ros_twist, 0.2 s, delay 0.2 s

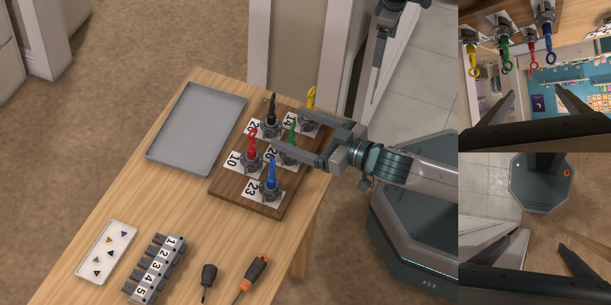R 362 1 781, 0 0 -100, 0 100 0, 128. L 432 593 1014, 97 -17 -19, 18 98 -1, 107. Camera 78 1678 2353, 26 -56 -78, -90 -43 0

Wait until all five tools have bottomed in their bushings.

right_twist: {linear: {x: 0.000, y: 0.000, z: 0.000}, angular: {x: 0.00, y: 0.00, z: 0.00}}
right_gripper: {position: 0.128}
left_twist: {linear: {x: 0.001, y: -0.002, z: 0.001}, angular: {x: 0.01, y: -0.01, z: 0.02}}
left_gripper: {position: 0.128}
